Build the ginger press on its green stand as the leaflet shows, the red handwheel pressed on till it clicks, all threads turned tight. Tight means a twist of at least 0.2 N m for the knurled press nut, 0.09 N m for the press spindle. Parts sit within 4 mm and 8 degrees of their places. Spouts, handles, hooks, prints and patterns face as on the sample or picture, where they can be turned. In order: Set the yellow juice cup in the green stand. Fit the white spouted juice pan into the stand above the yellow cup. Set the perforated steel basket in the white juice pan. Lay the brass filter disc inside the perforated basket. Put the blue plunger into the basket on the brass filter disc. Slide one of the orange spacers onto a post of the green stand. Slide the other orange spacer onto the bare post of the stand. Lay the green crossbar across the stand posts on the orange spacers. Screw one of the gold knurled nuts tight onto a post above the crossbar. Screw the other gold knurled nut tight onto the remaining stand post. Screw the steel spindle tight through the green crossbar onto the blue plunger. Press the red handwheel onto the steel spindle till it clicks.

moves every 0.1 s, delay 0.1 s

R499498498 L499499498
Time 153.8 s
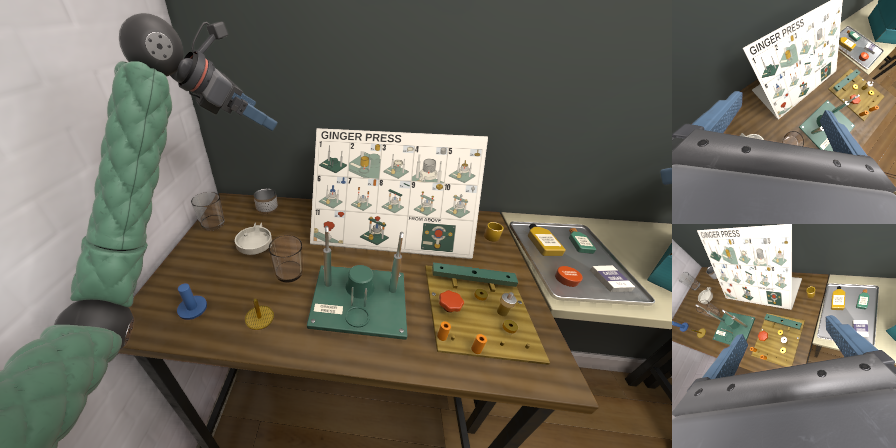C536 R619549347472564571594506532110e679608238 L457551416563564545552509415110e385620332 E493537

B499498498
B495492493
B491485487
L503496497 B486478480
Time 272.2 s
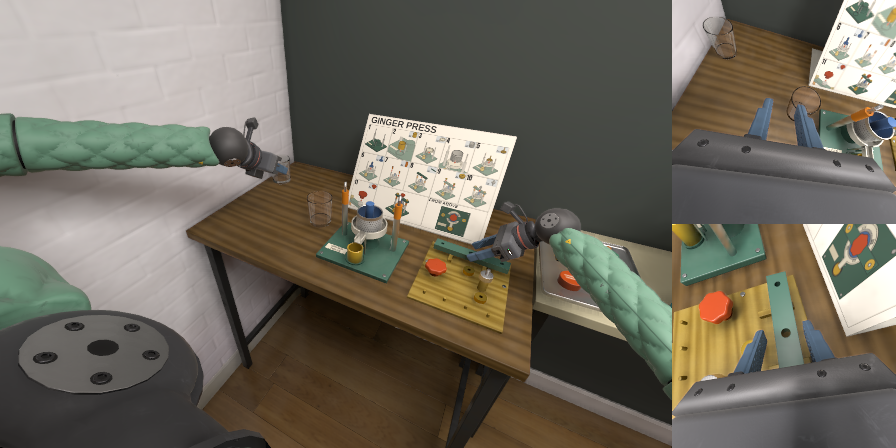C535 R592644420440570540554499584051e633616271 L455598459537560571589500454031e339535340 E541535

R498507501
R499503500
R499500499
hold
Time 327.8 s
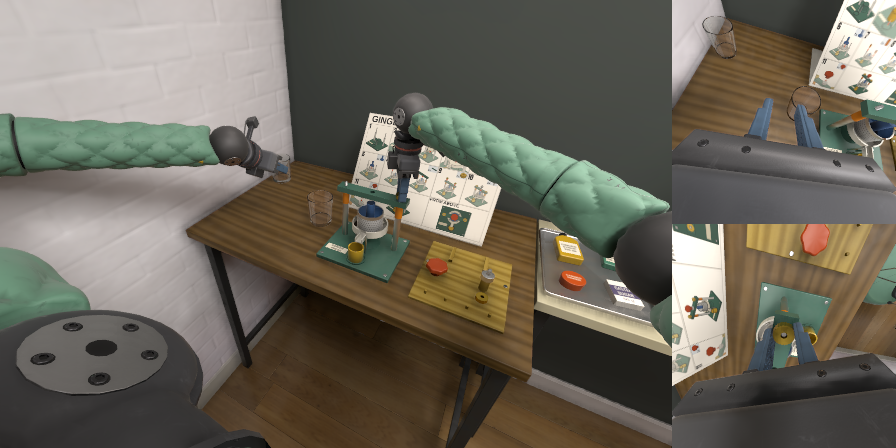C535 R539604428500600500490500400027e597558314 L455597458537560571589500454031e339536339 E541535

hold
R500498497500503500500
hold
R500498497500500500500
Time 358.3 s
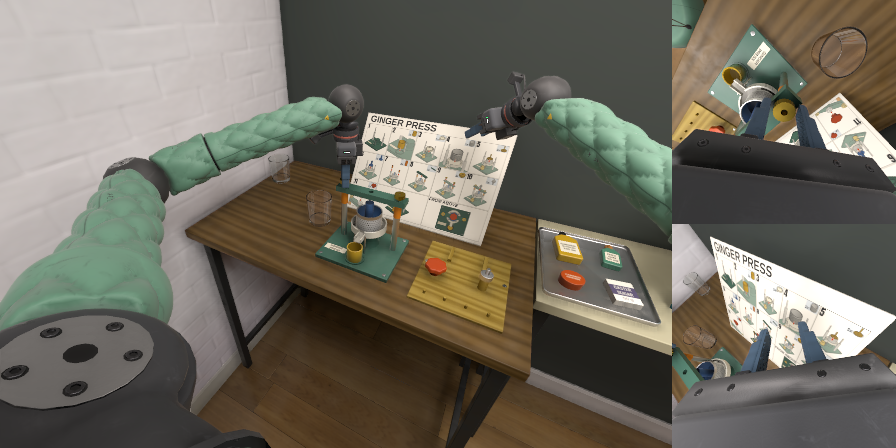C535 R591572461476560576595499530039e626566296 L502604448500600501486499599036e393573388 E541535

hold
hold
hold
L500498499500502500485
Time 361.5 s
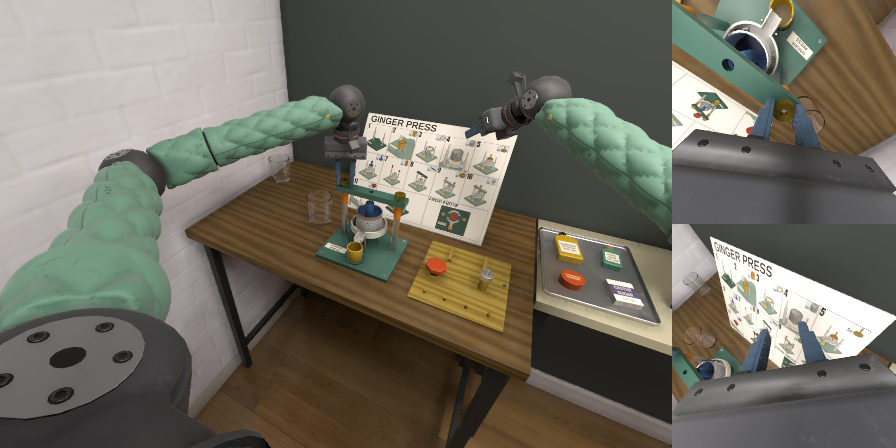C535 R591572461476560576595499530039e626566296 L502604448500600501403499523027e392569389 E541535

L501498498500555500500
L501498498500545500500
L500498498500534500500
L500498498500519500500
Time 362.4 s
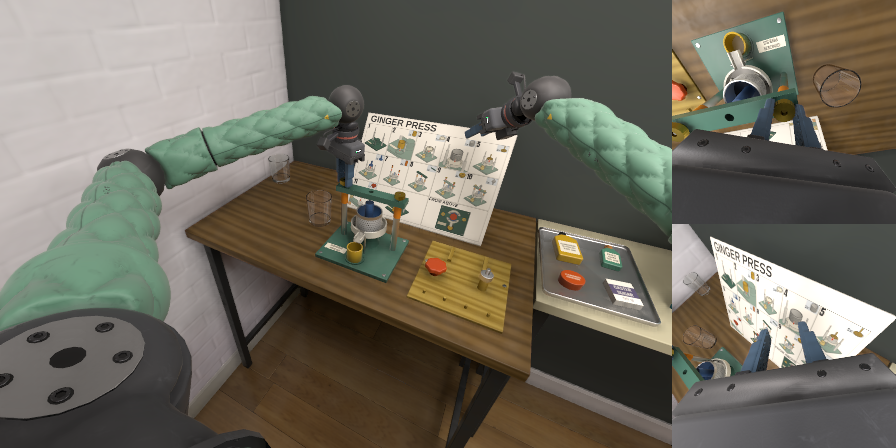C535 R591572461476560576595499530039e626566296 L502604448500600501443500582027e391569388 E541535

L500497498500485500500e508500504
L500498498500473500500
L500498498500460500500
L500498498500450500500
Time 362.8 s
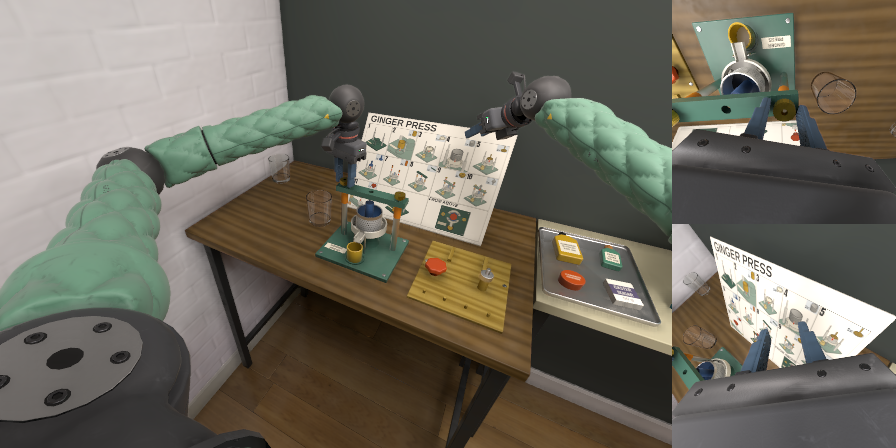C535 R591572461476560576595499530039e626566296 L502604448500600501422500562037e391568389 E541535

L500498499500445500500
L500498498500444500500
L500498498500444500500
L500498498500444500500
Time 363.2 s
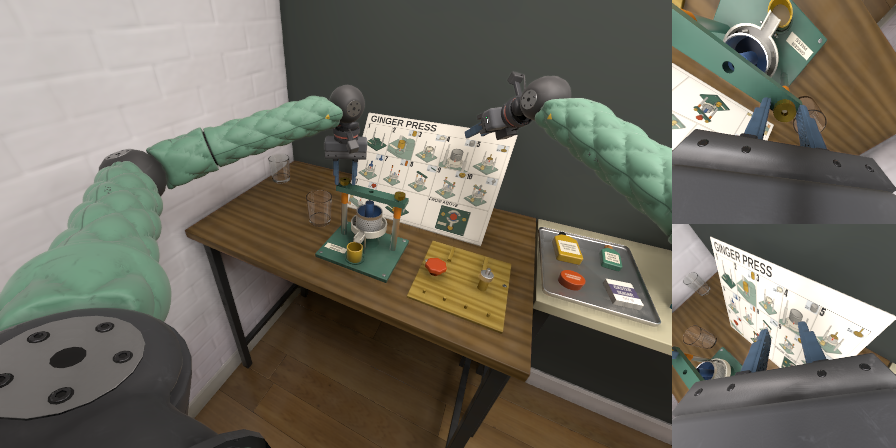C535 R591572461476560576595499530039e626566296 L502604448500600500401500485037e392569389 E541535

L500498498500445500500e507503503
L500498498500445500500
L499497499500444500500
L500498499500443500500
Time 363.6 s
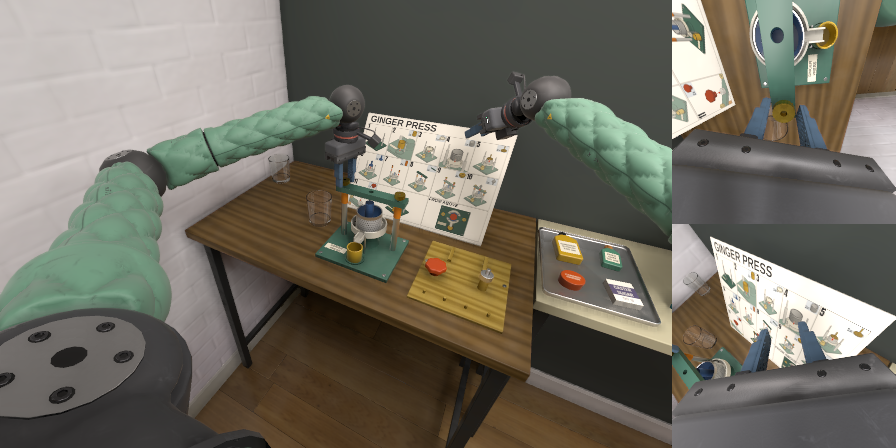C535 R591572461476560576595499530039e626566296 L502604448500600499443499418037e392569389 E541535

L500498498500444500500
L500498498500445500500
L500497499500445500500
L500498499500444500500e507503503
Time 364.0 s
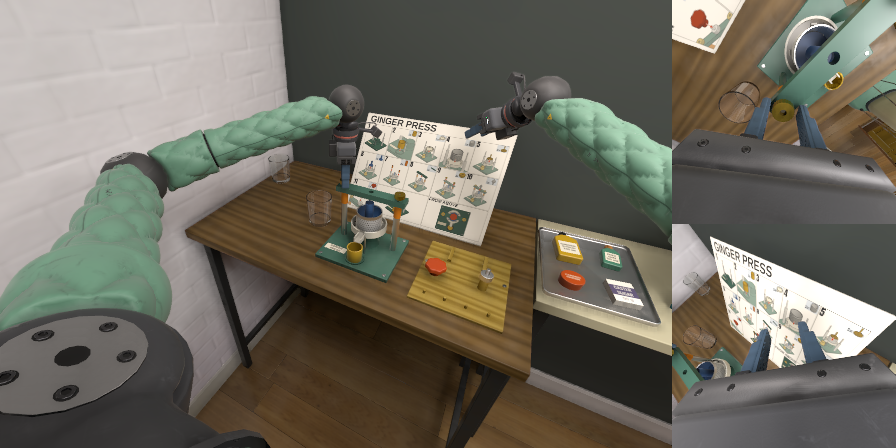C535 R591572461476560576595499530039e626566296 L502604448500600499523499403037e392571388 E541535

L500498498500445500500
L500498498500444500500
L501498498500443501500
L501498498500445501500
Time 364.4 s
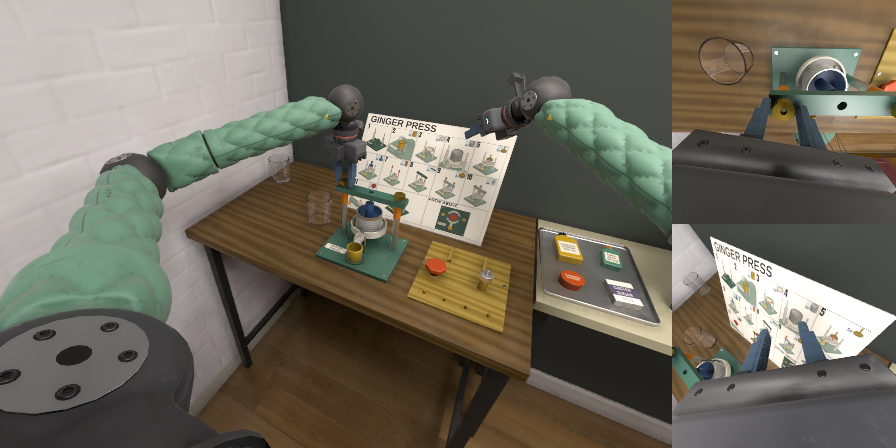C535 R591572461476560576595499530039e626566296 L502604448501600499587499452037e392571389 E541535

L500498499500445500500
L500498499501445500500
L500497498500444500500e507504503
L500497498500444500500
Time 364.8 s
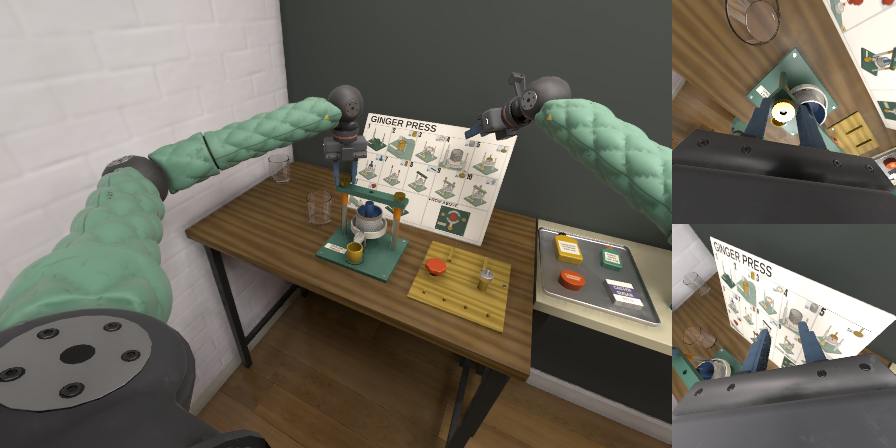C535 R591572461476560576595499530039e626566296 L502604448501600500595499532037e392572388 E541535

L500498499500445500500
L500498498500445500500
L500498498500445500500
L500498498500446500500e507503503
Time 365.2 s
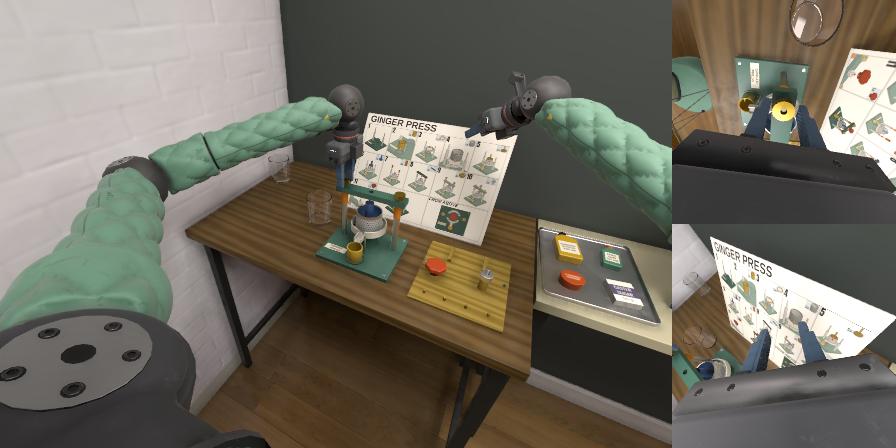C535 R591572461476560576595499530039e626566296 L502604448501600500541499591037e392573388 E541535

L500498498500455500500
L500497499500466500500
L500498498500481500500
hold
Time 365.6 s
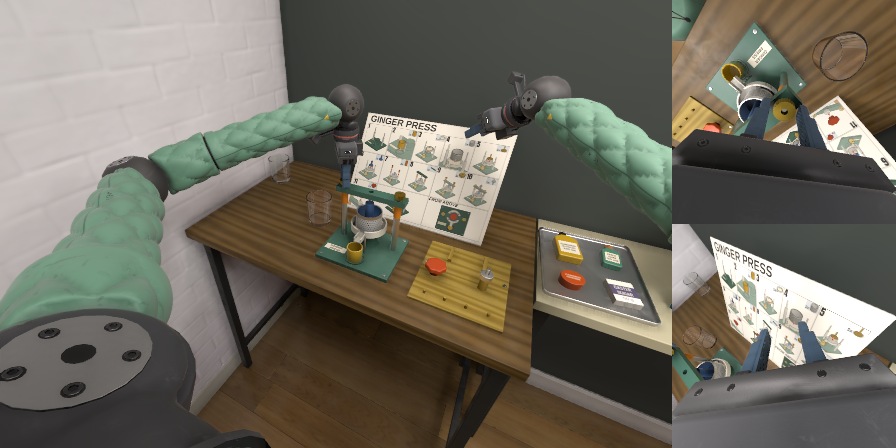C535 R591572461476560576595499530039e626566296 L502604448500600501482499598037e392572388 E541535

hold
hold
L500498499500502500484
L500498499500505500500
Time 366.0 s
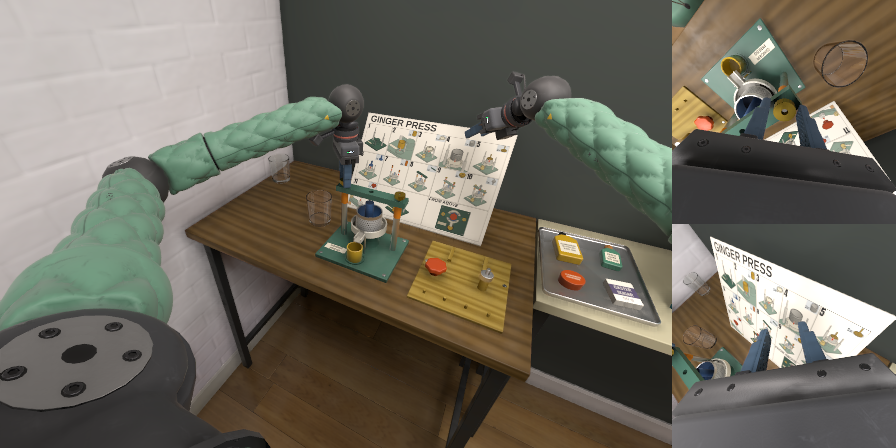C535 R591572461476560576595499530039e626566296 L502604448500600501480499598037e392572388 E541535

L500498498500515500500
L500498498500527500500
L500498498500540500500
L500498498500550500500
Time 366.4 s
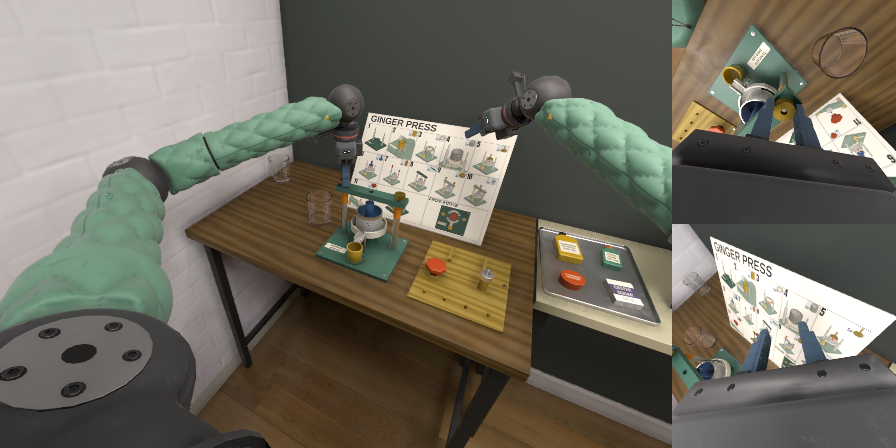C535 R591572461476560576595499530039e626566296 L502604448501600500510500599027e392572388 E541535

L500498498500554500493
L500498498500554500504
L500498498500556500500
L501498498500555500500e506499503
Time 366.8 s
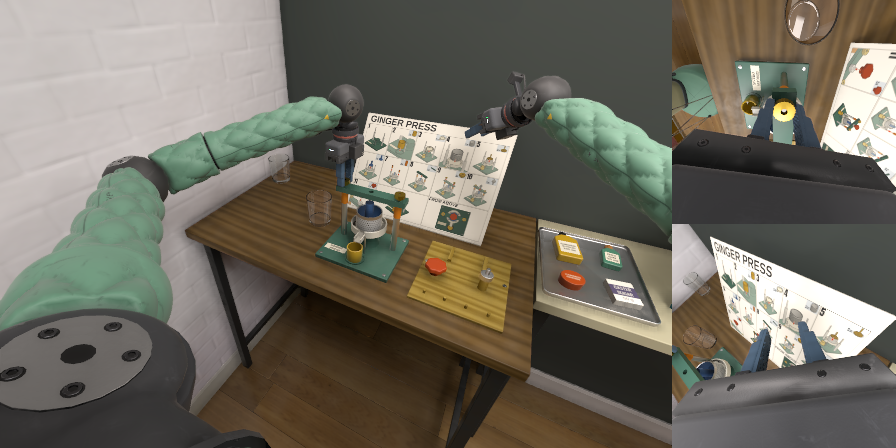C535 R591572461476560576595499530039e626566296 L502604448501600500578500562027e392572388 E541535

L501498498500556500500
L501498498500556500500
L501498498500556500500
L501498498500556500500
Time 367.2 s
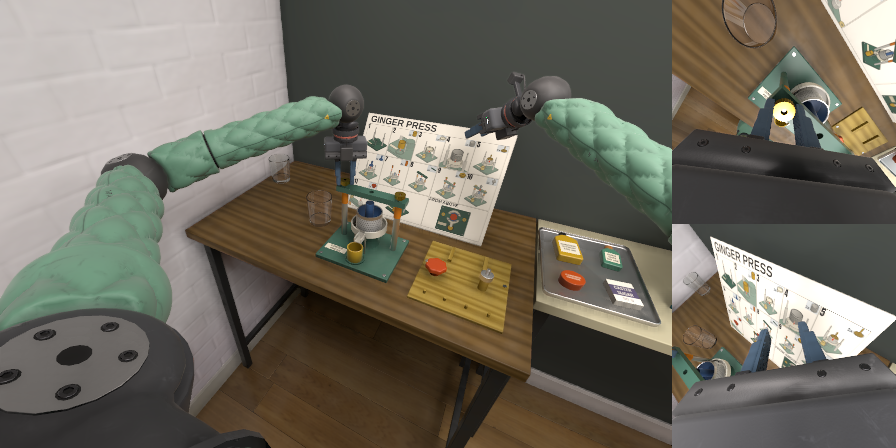C535 R591572461476560576595499530039e626566296 L502604448500600499599500483027e392571388 E541535

L501498498500555499500
L501498498500555499500
L501498498500556500500
L501498498500556499500
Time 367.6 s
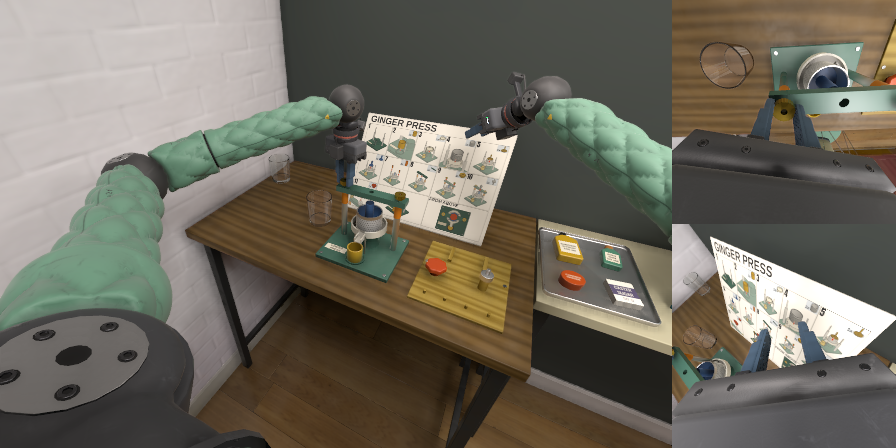C535 R591572461476560576595499530039e626566296 L502604448500600499555500416027e392571389 E541535

L501498498500556499500
L501498498500556500500e506499503
L501498498500555500500
L501498498500553500500
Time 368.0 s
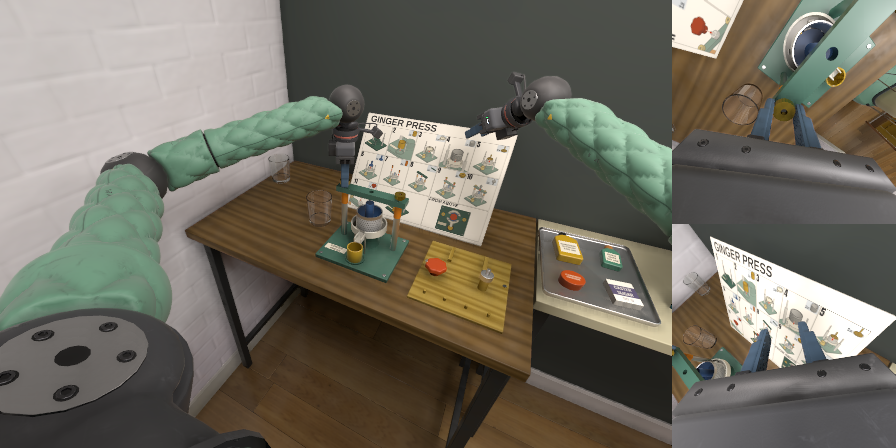C535 R591572461476560576595499530039e626566296 L502604448499600500475500403027e392569389 E541535

L501498498500540500500
L501498498499526500500
L501498498499520500500
L501498498500518500500
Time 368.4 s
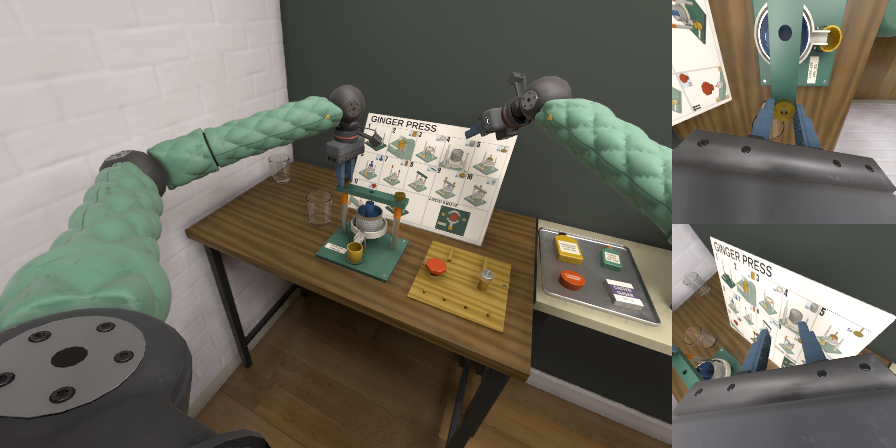C535 R591572461476560576595499530039e626566296 L502604448499600500429499430027e392569389 E541535

L501498498500518500500
L501498498500520500500
L501498498500532500500
L501498498500546500500
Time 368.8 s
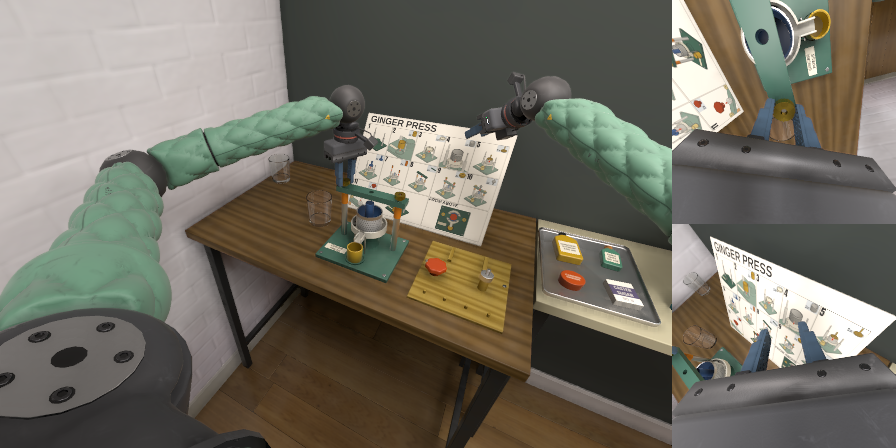C535 R591572461476560576595499530039e626566296 L502604448499600500410499456027e392569389 E541535

L501498498500553500500
L501498498500555500500
L501498498500556500500
L501498498500554500500
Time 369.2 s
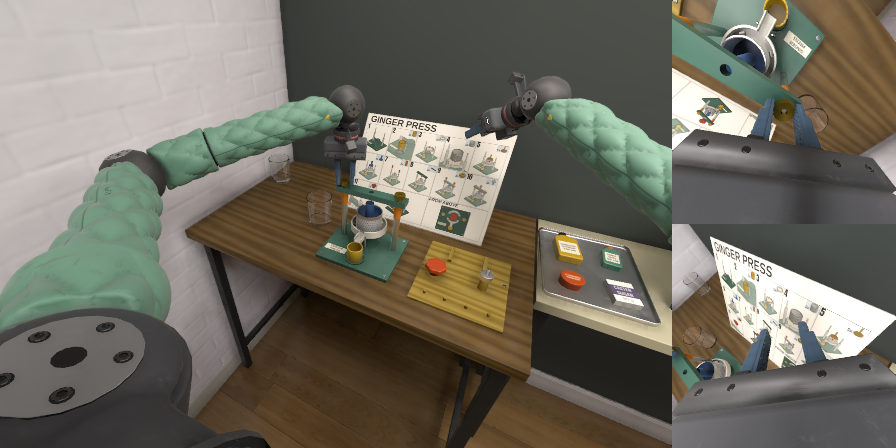C535 R591572461476560576595499530039e626566296 L502604448500600501405499532027e392569388 E541535

L501498498500546500500e506500503
L501498498500535500500
L500498498500520500500
hold
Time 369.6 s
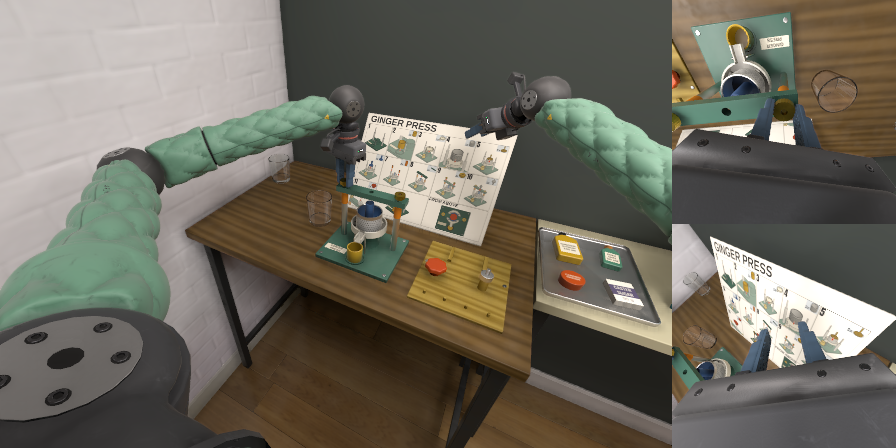C535 R591572461476560576595499530039e626566296 L502604448500600501441499581027e391568388 E541535

hold
L501498498500500500500
L501498498500500500510
L501498498500498500509
L500498498500495500500
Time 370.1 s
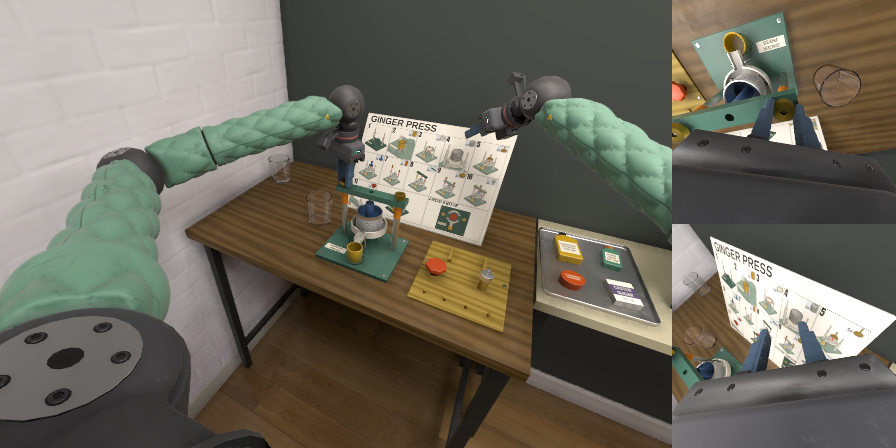C535 R591572461476560576595499530039e626566296 L502604448500600501443499582031e392568388 E541535

L500498498500486500500
L500497498500475500500
L500498498500461500500
L500498499500451500500
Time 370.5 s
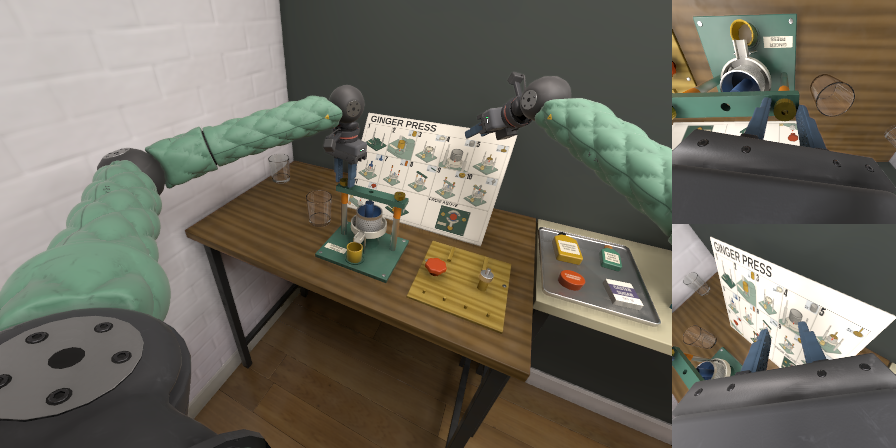C535 R591572461476560576595499530039e626566296 L502604448500600500417500556036e391568389 E541535

L500498499500446500500
L500498498500445500500
L500498498500443500500e507503503
L500497498500445500500
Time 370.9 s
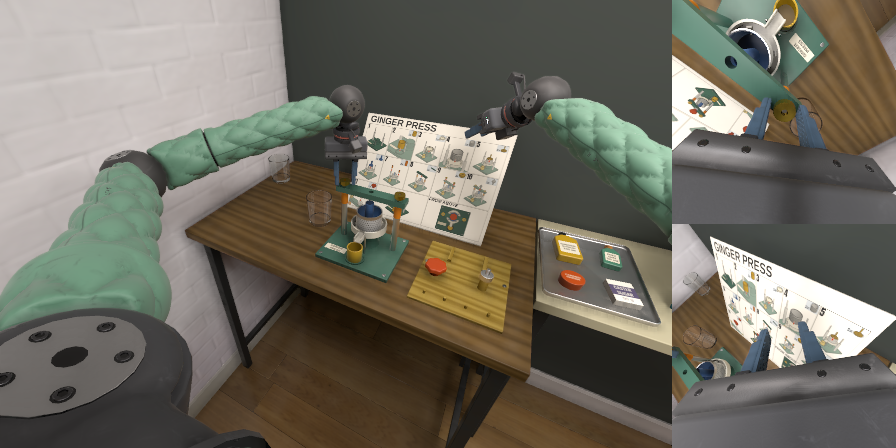C535 R591572461476560576595499530039e626566296 L502604448499600500403499478036e392569389 E541535

L500497498500444500500
L500498498500445500500
L500498499500446500500
L500498499500444500500
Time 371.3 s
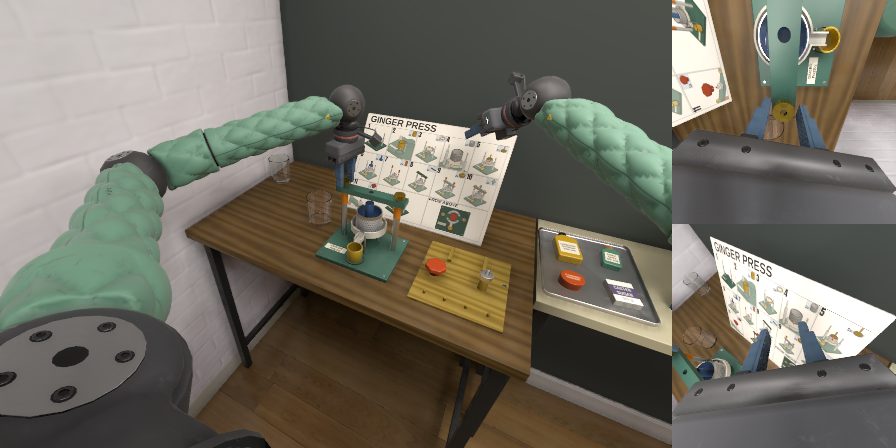C535 R591572461476560576595499530039e626566296 L502604448500600499451499413036e392570389 E541535

L500498498500445500500
L500498498500445500500e507503503
L500498498500445500500
L500497498500445500500
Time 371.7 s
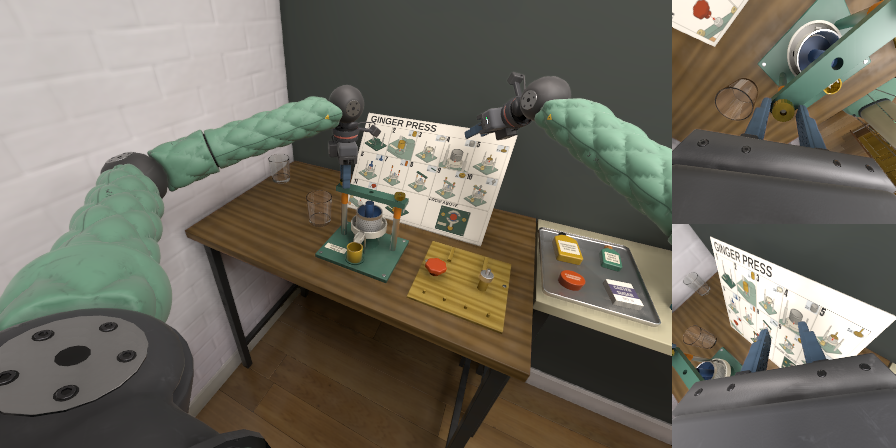C535 R591572461476560576595499530039e626566296 L502604448500600499530499405036e392570388 E541535

L500497498500444500500
L500498499500444501500
L500499499500444501500
L501498498500444500500
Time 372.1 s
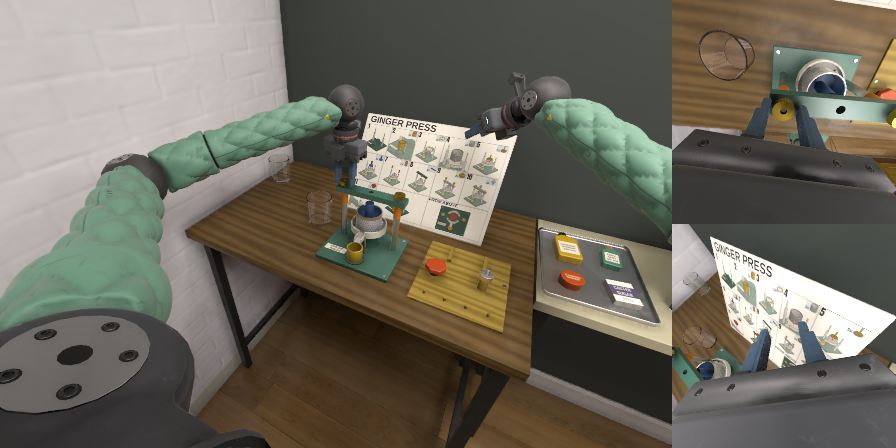C535 R591572461476560576595499530039e626566296 L502604448500600499591499459036e392571388 E541535

L500497498501445500500e506501503
L500497498501445500500
L500497499500445500500
L500499498499444500500
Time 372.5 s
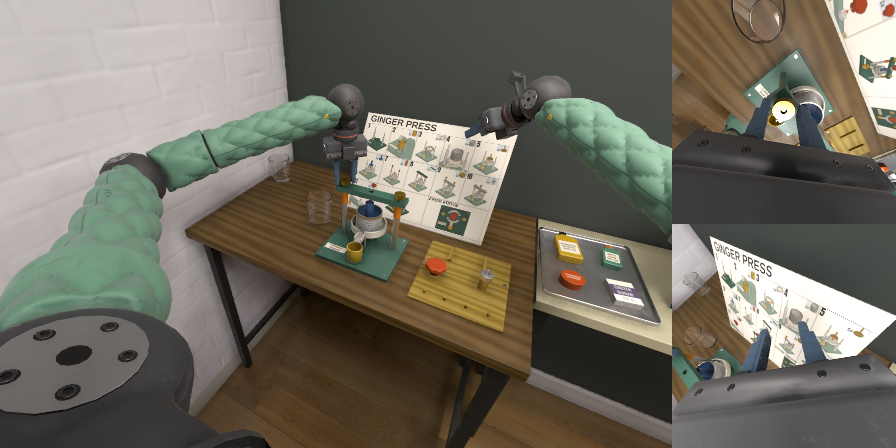C535 R591572461476560576595499530039e626565296 L502603448501600500592499539036e392571388 E541535

L500499498500444500500
L500498499500444500500
L500497499500445500500
L500497498500446500500
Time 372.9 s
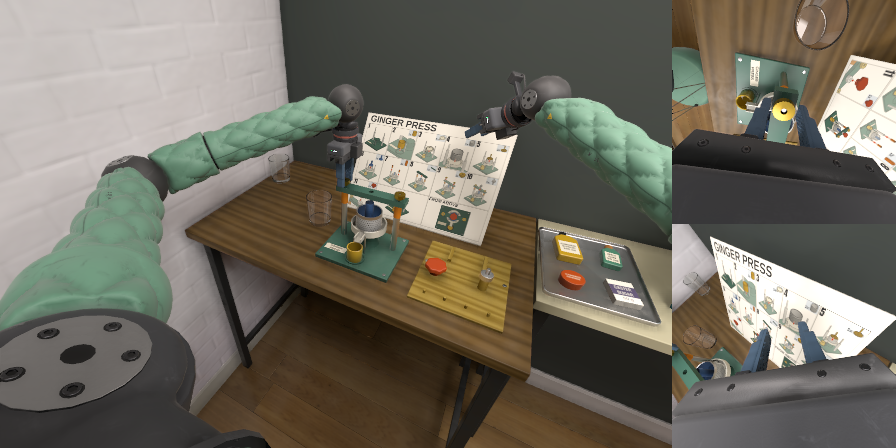C535 R591572461476560576595499530039e626565296 L502604448501600500533499594036e392572388 E541535

L500498498500454500500
L500498498500464500500
L500498498500480500500
L500498498500493500500
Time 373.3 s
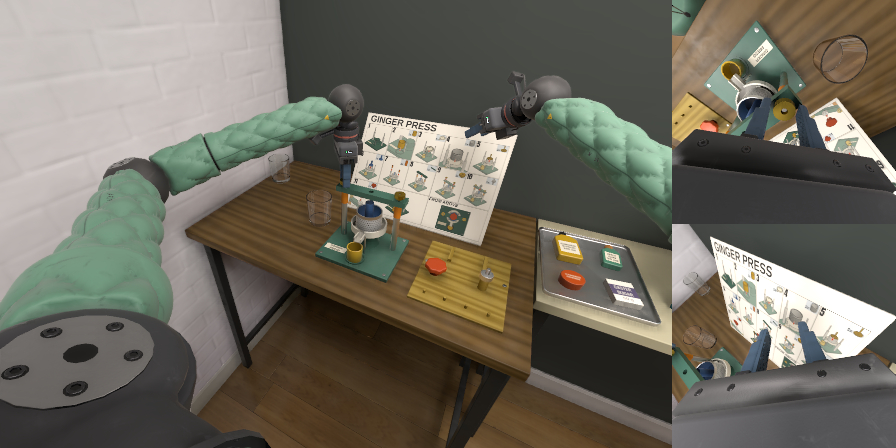C535 R591572461476560576595499530039e626565296 L502604448501600501481500598036e392573388 E541535

hold
hold
L500498499500502500485
L500498499500505500500
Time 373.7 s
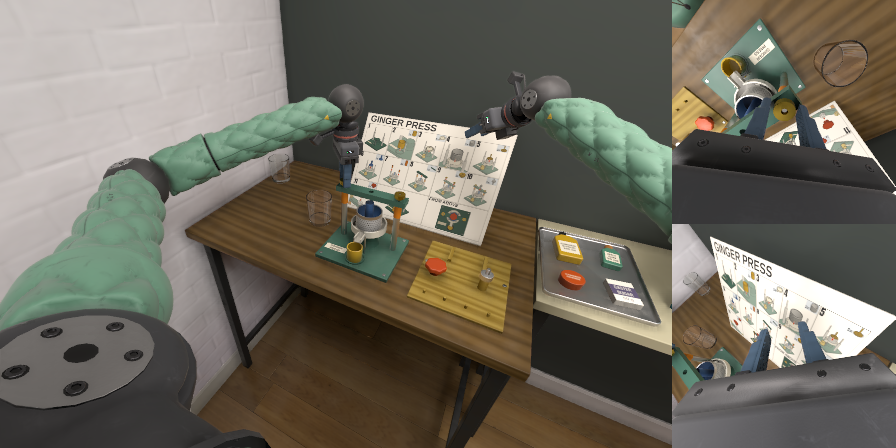C535 R591572461476560576595499530039e626565296 L502604448501600500481500598036e392573388 E541535

L500498498500515500500
L500498498500526500500e506499503
L500498498500540500500
L500498498501550500493
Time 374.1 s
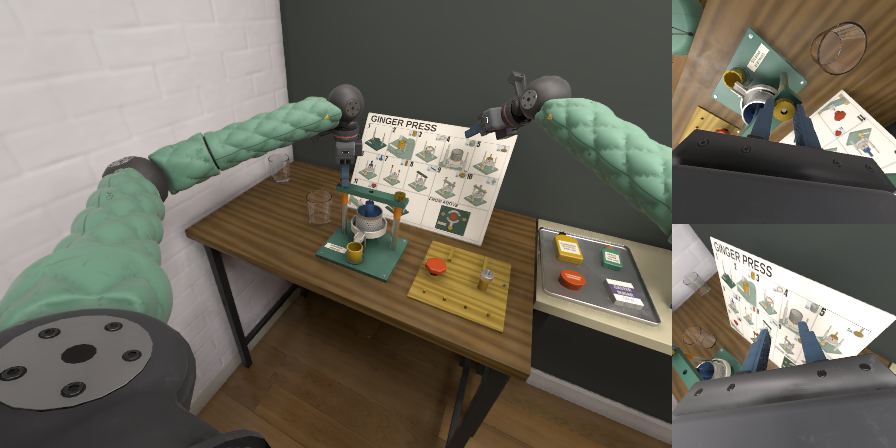C535 R591572461476560576595499530039e626566296 L502604448501600500519500598027e392572388 E541535

L501498498501554500504
L501498498501555500500
L501498498501556500500
L501498498500555500500
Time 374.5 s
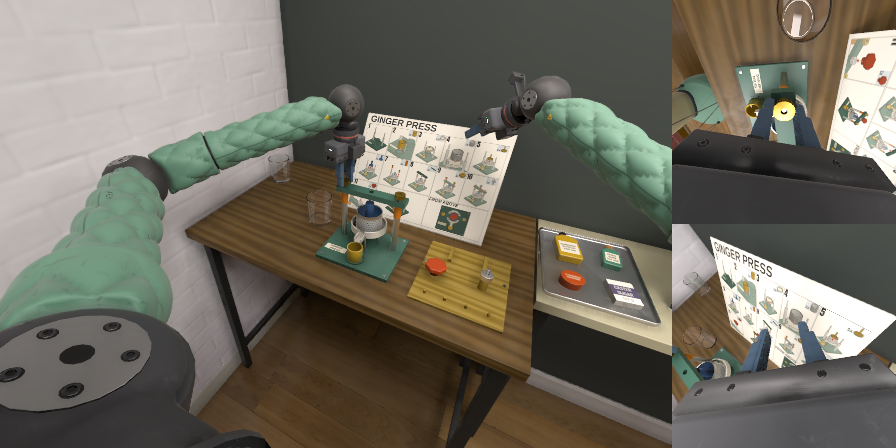C535 R591572461476560576595499530039e626566296 L502604448500600500585500553027e392572388 E541535

L501498498500555500500
L501498498500556499500
L501498498500556499500
L501498498500555499500e506499503
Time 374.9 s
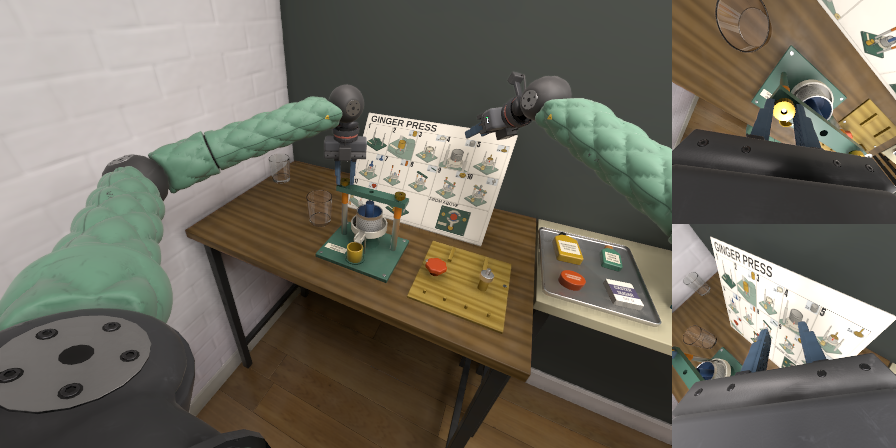C535 R591572461476560576595499530039e626566296 L502604448500600499596500473027e392571388 E541535

L501498498500555499500
L501498498500556499500
L501498498500556499500
L501498498500555500500
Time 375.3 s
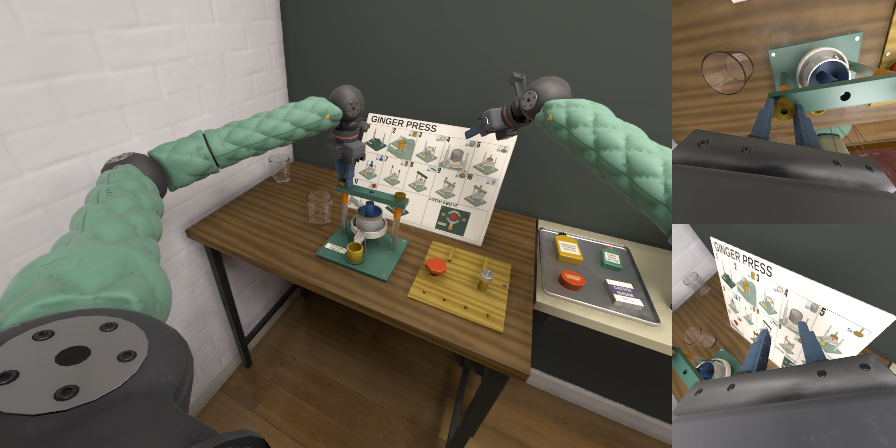C535 R591572461476560576595499530039e626566296 L502604448500600499545500411027e392570389 E541535

L501498498500555500500
L501498498500554499500
L501498498500554499500
L501498498500556500500
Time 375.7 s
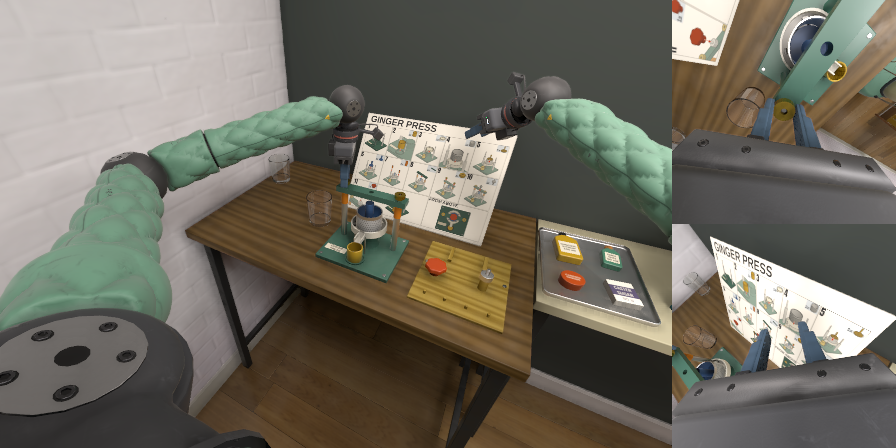C535 R591572461476560576595499530039e626566296 L502604448500600500465500406027e392570388 E541535

L501498498500556500500e508500504
L501498498500556500500
L501498498499556500500
L501498498500555500500
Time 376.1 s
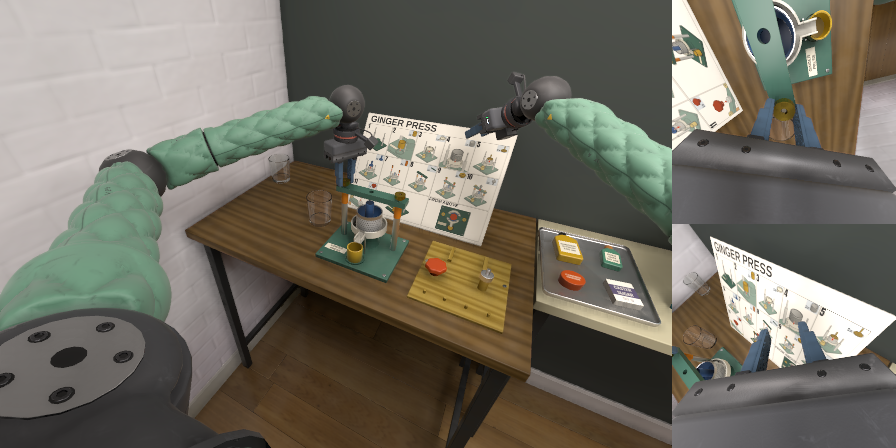C535 R591572461476560576595499530039e626566296 L502604448499600500407500463027e392569389 E541535

L501498498500556500500
L501498498500555500500
L501498498500555500500
L501498498500554500500
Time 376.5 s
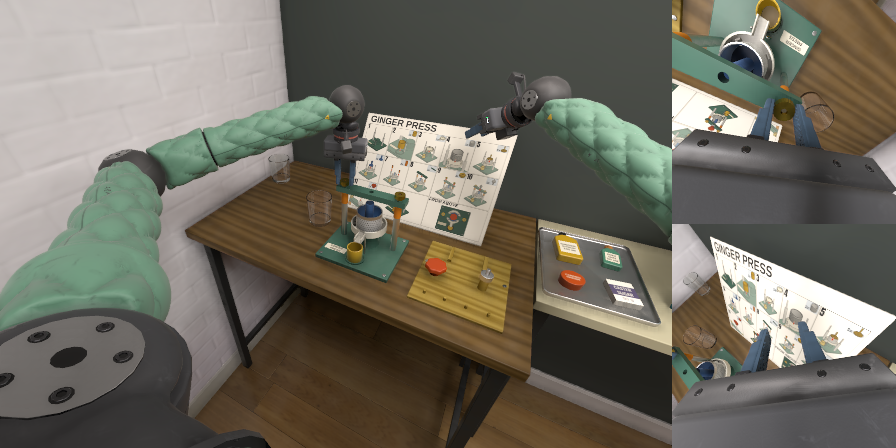C535 R591572461476560576595499530039e626566296 L502604448500600500410500543027e392569389 E541535

L501498498500546500500e506499503
R500498497 L500498498500485500500
hold
hold
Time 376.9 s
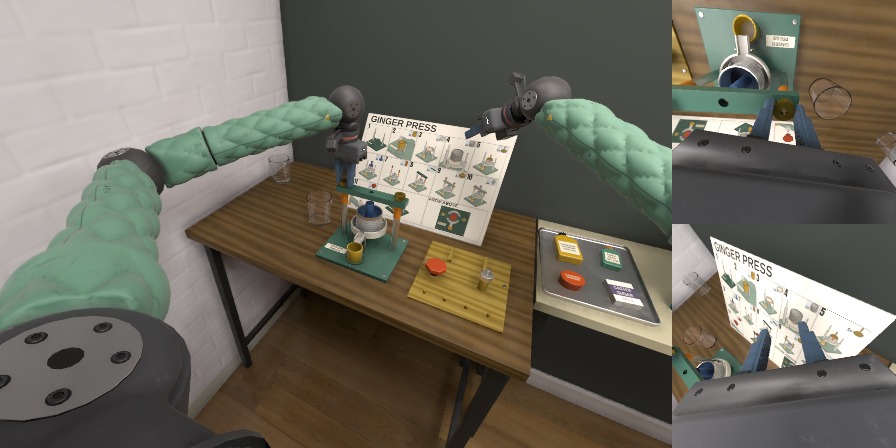C535 R591572461476560576595499530039e627566295 L502604448500600500415500552027e392568388 E541535

hold
hold
L500498498500505500500
L500498498500512500500
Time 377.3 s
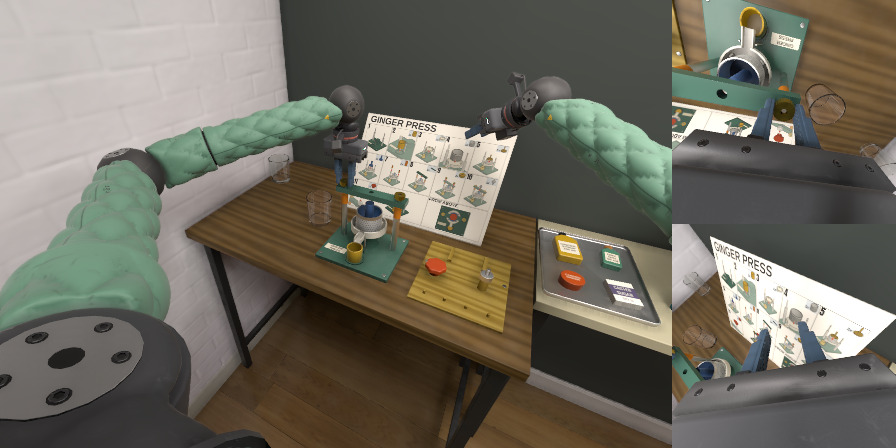C535 R591572461476560576595499530039e626566295 L502604448500600500414500551027e391568388 E541535

L500498498500516500500
L501498499500516500500
L501498499500511500500
hold
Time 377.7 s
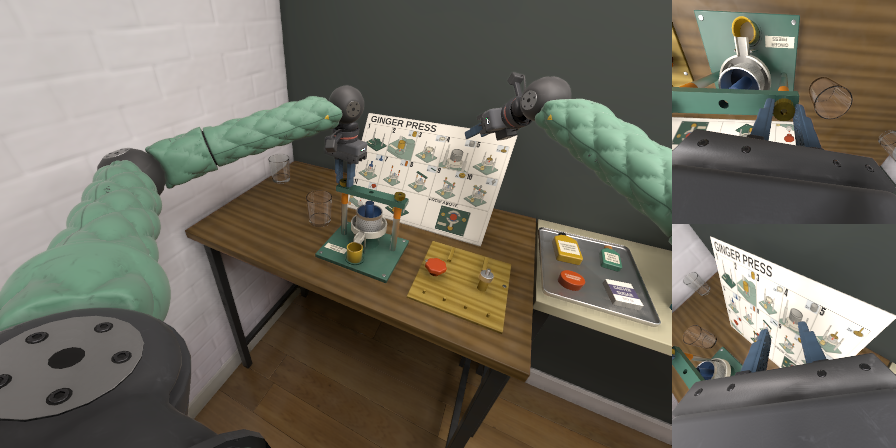C535 R591572461476560576595499530039e626566296 L502604448500600500425500566027e392568389 E541535

L500498498
hold
L500498498501502500521
hold
L500498498500501500500
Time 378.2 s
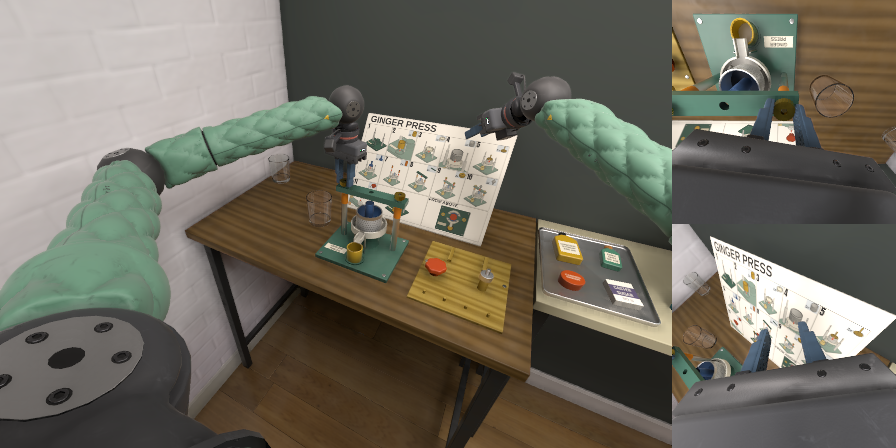C535 R591572461476560576595499530039e626566295 L502604448500600501426499567048e391568388 E541535

R500498498
hold
hold
R506498497500501500500 L500498498500489500500
R514498496 L500498498500475500500
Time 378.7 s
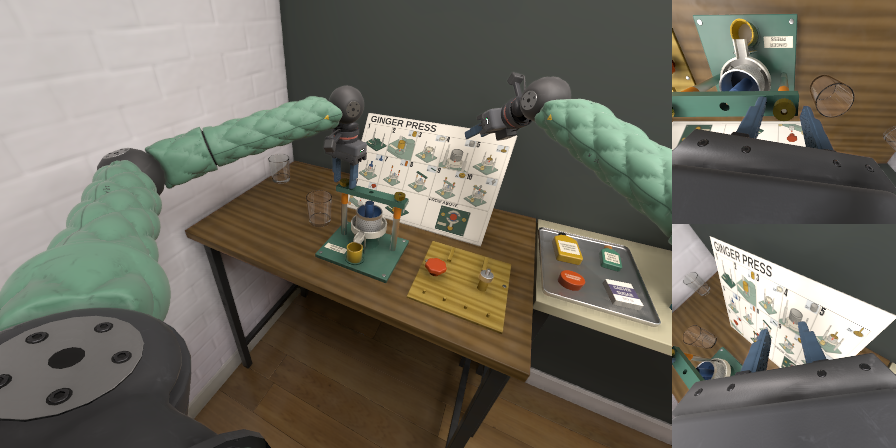C535 R592572461477560576595499530039e627566295 L502604448500600500422500563048e391568388 E541535

R525497495500502500500 L500498498501461500500
R533498494500503500500 L501498499501451500500
R533498494500504500500 L501497499500447500500
R527498495 L500497498500445500500
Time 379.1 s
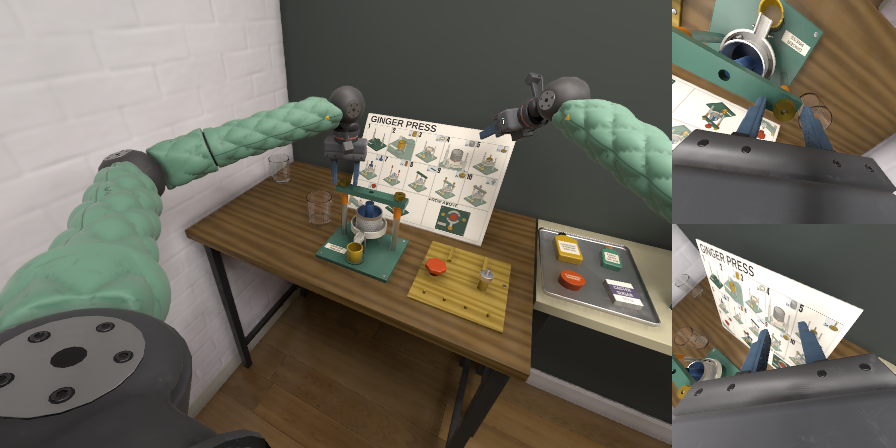C535 R604572459480561577597499526039e630565292 L502604448499600500400499500048e392569389 E541535

R519497496501502500500 L499498498500444500500
R512497496 L499499498501444500500
R507498497500501500500 L499499499501444499500
R504498498 L500497499500445499500
